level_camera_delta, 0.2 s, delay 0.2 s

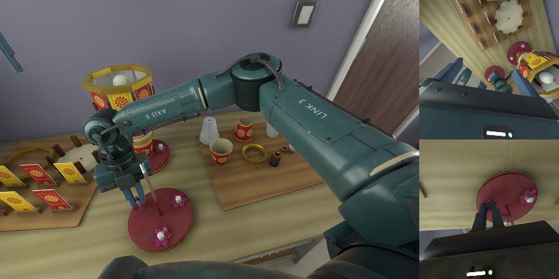R -185 417 241, 9 98 -19, 90 0 43, 13. L -391 111 284, 0 100 0, 59 0 81, 110. Base. Head -24 41. Camera 484, 0 66 75, 100 0 0

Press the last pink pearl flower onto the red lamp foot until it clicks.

R499504500500500500499 L500500500 B500500500
